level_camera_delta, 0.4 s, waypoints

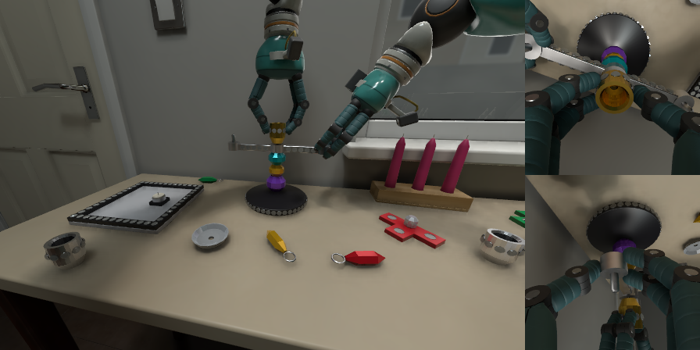R 128 72 367, -53 82 21, -36 0 -93, 18, tips 0 -18 145, 12 17 147, -12 17 146. L 33 33 384, 0 100 0, -99 0 -16, 27, tips 0 26 145, 12 -19 147, -12 -17 147. Base. Head 10 20. Camera 202, 0 34 94, 100 0 0

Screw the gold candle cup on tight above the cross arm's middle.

R500500500500500500485t500514495i500487496m500491497 L500502500500583500482t500484495i500513496m500511496 B500500500
